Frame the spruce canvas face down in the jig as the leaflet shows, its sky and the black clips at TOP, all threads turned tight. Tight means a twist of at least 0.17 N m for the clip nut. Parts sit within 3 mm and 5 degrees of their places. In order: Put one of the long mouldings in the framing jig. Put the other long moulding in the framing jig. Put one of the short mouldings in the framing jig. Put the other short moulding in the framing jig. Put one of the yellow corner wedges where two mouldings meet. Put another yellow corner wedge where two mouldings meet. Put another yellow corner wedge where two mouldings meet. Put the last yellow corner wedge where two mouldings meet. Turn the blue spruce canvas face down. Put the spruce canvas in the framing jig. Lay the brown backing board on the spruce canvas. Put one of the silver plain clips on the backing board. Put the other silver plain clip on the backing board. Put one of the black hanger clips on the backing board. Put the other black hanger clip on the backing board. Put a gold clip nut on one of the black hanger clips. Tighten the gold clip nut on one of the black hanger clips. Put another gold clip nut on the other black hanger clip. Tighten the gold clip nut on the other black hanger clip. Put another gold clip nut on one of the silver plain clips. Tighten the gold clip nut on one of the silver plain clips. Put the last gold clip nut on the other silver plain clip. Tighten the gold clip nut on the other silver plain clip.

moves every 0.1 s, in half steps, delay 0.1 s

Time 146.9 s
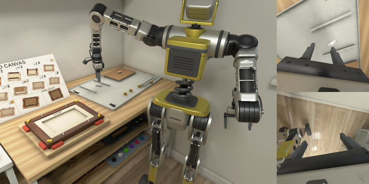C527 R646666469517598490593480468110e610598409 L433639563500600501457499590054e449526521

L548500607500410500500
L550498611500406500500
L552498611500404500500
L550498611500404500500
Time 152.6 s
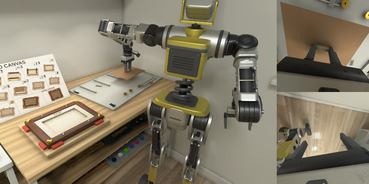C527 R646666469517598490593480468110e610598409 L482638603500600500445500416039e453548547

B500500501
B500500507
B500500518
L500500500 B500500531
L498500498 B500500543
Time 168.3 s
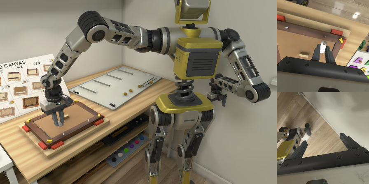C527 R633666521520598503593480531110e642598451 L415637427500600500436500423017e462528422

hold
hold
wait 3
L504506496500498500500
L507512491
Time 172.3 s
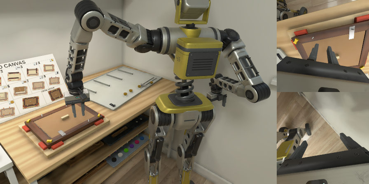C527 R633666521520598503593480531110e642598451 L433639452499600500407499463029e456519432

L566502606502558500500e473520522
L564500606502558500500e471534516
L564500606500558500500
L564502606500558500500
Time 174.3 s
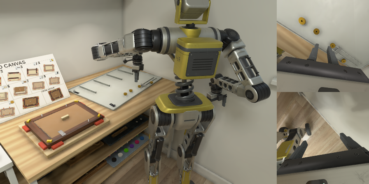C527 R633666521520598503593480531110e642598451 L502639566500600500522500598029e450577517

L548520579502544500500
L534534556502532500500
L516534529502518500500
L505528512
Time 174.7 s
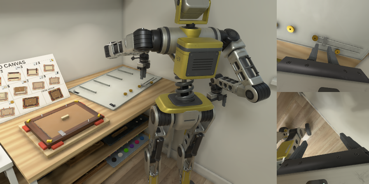C527 R633666521520598503593480531110e642598451 L513643583499600499553501585029e464578531

L500516502
L500506500
hold
hold
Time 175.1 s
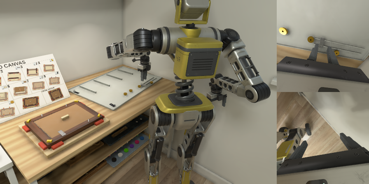C527 R633666521520598503593480531110e642598451 L513647584500600500555500584029e466580532

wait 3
L500508496
L500516494
L502528494
L502536496e504508498
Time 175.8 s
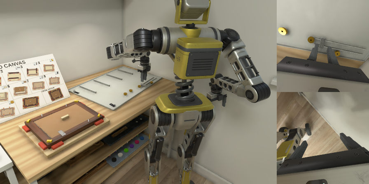C527 R633666521520598503593480531110e642598451 L513648583500600500555500584029e465581531

L500534498
L498526500
L500518500
L500512500
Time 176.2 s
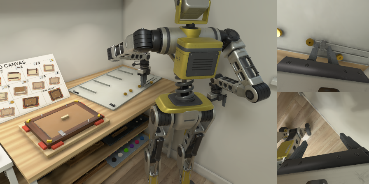C527 R633666521520598503593480531110e642598451 L513655583500600500555500584029e467583531

hold
hold
L500504500500500500471
hold
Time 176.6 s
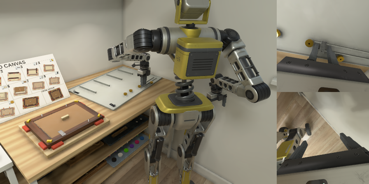C527 R633666521520598503593480531110e642598451 L513656583500600500555500584029e467583531

hold
L500504498
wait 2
L500492498
L500480498
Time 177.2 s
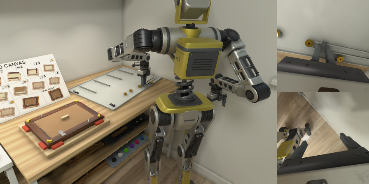C527 R633666521520598503593480531110e642598451 L513656583500600500555500584017e467583531

L500458502
L500444500
L500440500
L500446500
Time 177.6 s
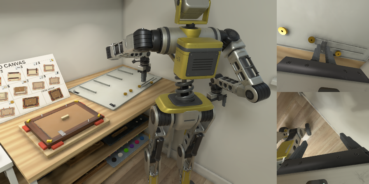C527 R633666521520598503593480531110e642598451 L513645583500600501555500584017e464579531

L500460500
L500474500
hold
hold
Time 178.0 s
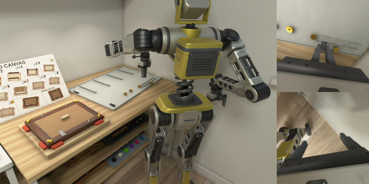C527 R633666521520598503593480531110e642598451 L514639583500600500555500584017e463577532

L500500500
hold
B500500501
B500500509
B500500524
L498500500 B500500542
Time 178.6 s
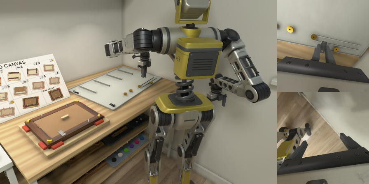C527 R633666522520598503593480532110e643598452 L513639582500600500554500584017e463576531

L496500500 B500500556
R498500502 B500500564
B500500568
L500500498 B500500566
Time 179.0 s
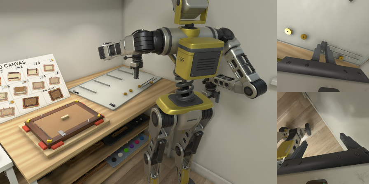C527 R625666532519598506587480546110e645598465 L497639573500600500541500591017e456576515

B500500559
B500500547
L502500502 B500500532
R502500500 B500500514
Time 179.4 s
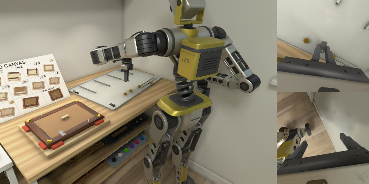C527 R615666542518598509577480560110e646599479 L481639560500600500524500597017e450576495

R502500498 L502500502
L502500502
R500500500
hold
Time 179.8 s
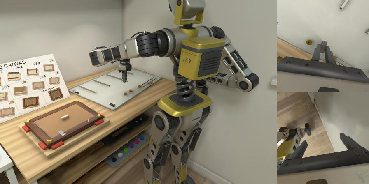C527 R613666543517598510576480562110e646598481 L480639558500600500522500598017e450577493

hold
L495500486500502500500
L490498469500504500500
L482498439500508500500
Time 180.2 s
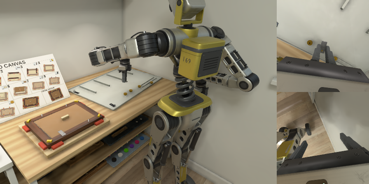C527 R613666543517598510576480562110e646598481 L479639556499600500523500597017e450576492

L474496416500510500500
L469496396500512498500
L466496386498514498500
L464496382498514500500
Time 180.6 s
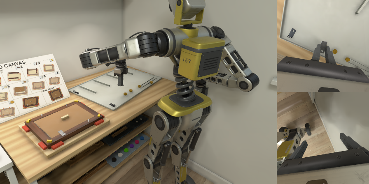C527 R613666543517598510576480562110e646598481 L473638538500600501530499595017e443575476

L463496380498514500500
L463496380500514500500
L461496380498514500500
L461494380498514500500
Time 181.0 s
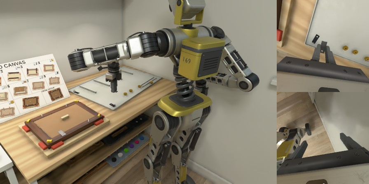C527 R613666543517598510576480562110e646598481 L465637512499600501540500592017e438568450

L463494380500514498500
L463496380500514498500
L463496380498516500500
L461496380498516500500
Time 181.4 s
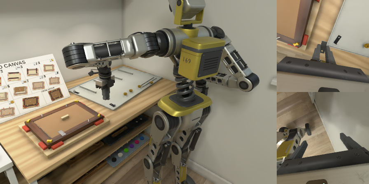C527 R613666543517598510576480562110e646598481 L457636487500600500550500587017e444555424

L462494382500514500500e568424413
L464494384500512500500e571430427
L466496390500512500500e566436445
L469500404498512500500e553452462
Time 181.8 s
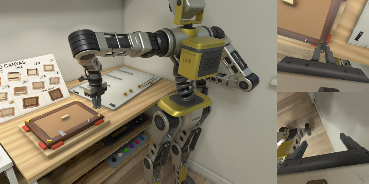C527 R613666543517598510576480562110e646598481 L450635462500600500558500581017e458539406

L474504422498510500500
L482510451500506500500
L492514474500504500500
L497510490
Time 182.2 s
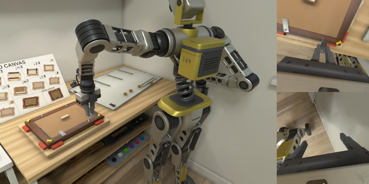C527 R613666543517598510576480562110e646598481 L445637447500600500563500577017e466531400

hold
hold
hold
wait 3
L489504511
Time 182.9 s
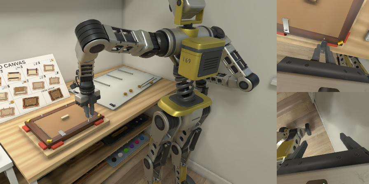C527 R613666543517598510576480562110e646598481 L445637447500600500564500577017e466531400

L477510522
L472520526
L474528524500502502500
L485528515
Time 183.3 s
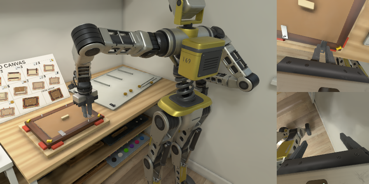C527 R613666543517598510576480562110e646598481 L440641451500600500564500577017e460536404

L494522504
L500516500
L500512500
L500508500
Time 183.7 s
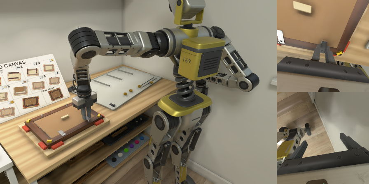C527 R613666543517598510576480562110e646598481 L439645452500600500564500577017e458538405

hold
hold
hold
L500504500
L500510500
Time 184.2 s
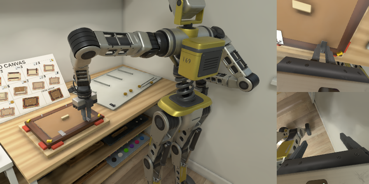C527 R613666543517598510576480562110e646598481 L439646452499600500564500577017e458538406

L500512500
L500510500
L500506500
hold
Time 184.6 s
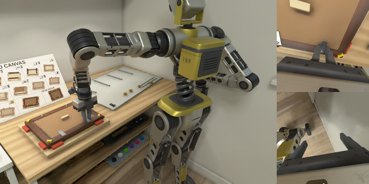C527 R613666543517598510576480562110e646598481 L439648452499600500564500577017e457539407

hold
L500502500500498500512
hold
hold
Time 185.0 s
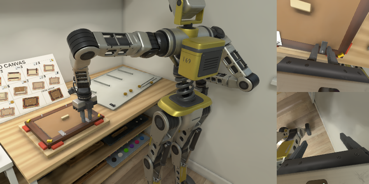C527 R613666543517598510576480562110e646598481 L439648452499600500564500577029e457539407

hold
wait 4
L500488502
L502474506
L510462523500502500500
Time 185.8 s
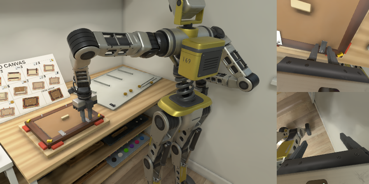C527 R613666543517598510576480562110e646598481 L439646452500600500564500577029e457539406

L521460547
L535472576500502500500
L545488597500504500500
L550498607
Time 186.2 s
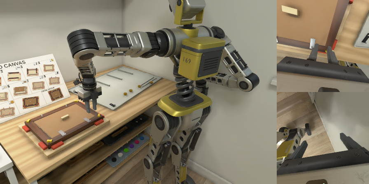C527 R613666543517598510576480562110e646598481 L445639464499600500565500576029e456539407

L550500609500504500500
L550500609
L550500607500504498500
L550504605e461560597
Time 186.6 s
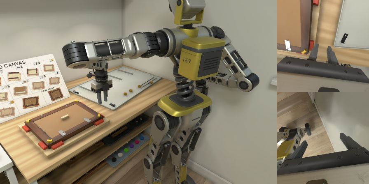C527 R613666543517598510576480562110e646598481 L455639487499600500567500574029e446552420

L545510597500504500500
L533526574
L521542547
L512540521
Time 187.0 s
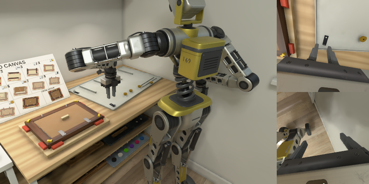C527 R613666543517598510576480562110e646598481 L464644506500600499569501573029e439566443

L505528508
L500514500
hold
hold
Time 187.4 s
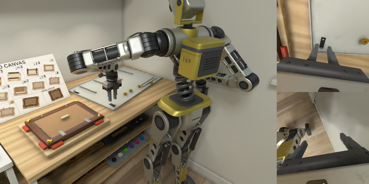C527 R613666543517598510576480562110e646598481 L464648507500600500569500573029e439568445

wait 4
L500508500
L500518500
L500528498502502498500
L498534498
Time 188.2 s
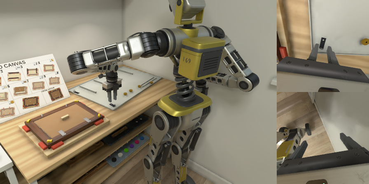C527 R613666543517598510576480562110e646598481 L465650507500600500569500573029e439569445

L498534498
L500526500
L500518500
L500512500
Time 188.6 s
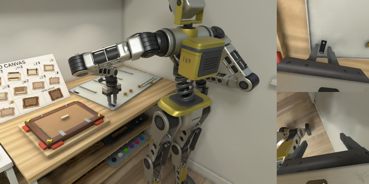C527 R613666543517598510576480562110e646598481 L464657507501600501569499572029e440572446

hold
hold
L500504500500500500471
hold
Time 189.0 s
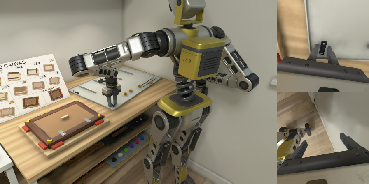C527 R613666543517598510576480562110e646598481 L464658507500600500569500572028e440572446

hold
hold
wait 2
L500490502
L500474500
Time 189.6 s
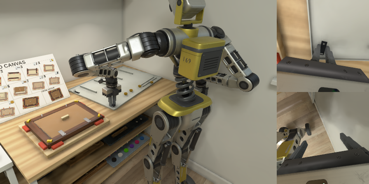C527 R613666543517598510576480562110e646598481 L464658507500600500569500572017e440572446

L498452500
L496436496
L479428491
L459434481
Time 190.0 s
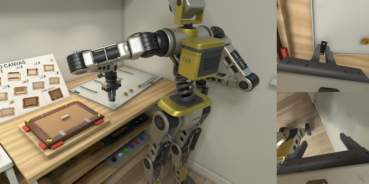C527 R613666543517598510576480562110e646598481 L463647507500600501569499572017e440568443

L429454467498498500500
L407474457498496500500
L396486451500496500500
L392490452500496500500
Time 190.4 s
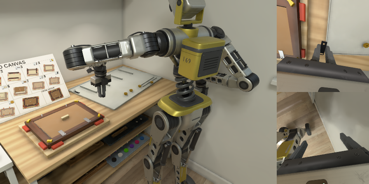C527 R613666543517598510576480562110e646598481 L447638499501600500568500573017e441560433

L390492450500496500500
L392492450500496500500
L394492451500496502500
L401494455
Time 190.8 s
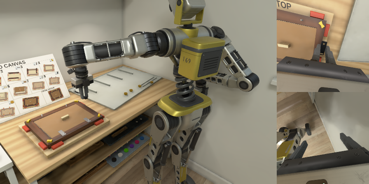C527 R613666543517598510576480562110e646598481 L424636488501600500566499575017e443554425

L415498460500498502500
L434504469
L459510481500498500500
L479514489
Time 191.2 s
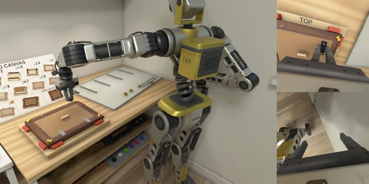C527 R613666543517598510576480562110e646598481 L408636481500600501565499576017e444554424

L492510497
hold
hold
hold
hold
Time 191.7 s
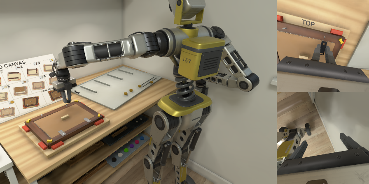C527 R613666543517598510576480562110e646598481 L406638480500600501564499577017e443555425

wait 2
L496504504
L491510509
L491518511498500502500
L493524509
L496526504
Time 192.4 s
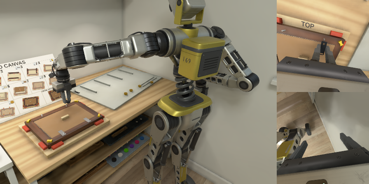C527 R613666543517598510576480562110e646598481 L404640481500600500564500577017e443556427

L498524502
L500518500
L500512500
hold
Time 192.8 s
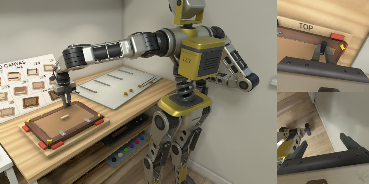C527 R613666543517598510576480562110e646598481 L404645482500600500564500577017e442558429

L500502500
hold
hold
L500506500
L500510500
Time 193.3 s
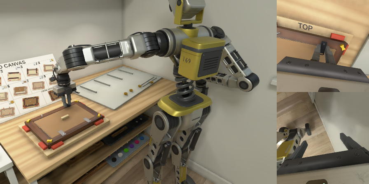C527 R613666543517598510576480562110e646598481 L404646482499600500564500577017e442559430

L500512498
L500510498
L500506500
hold
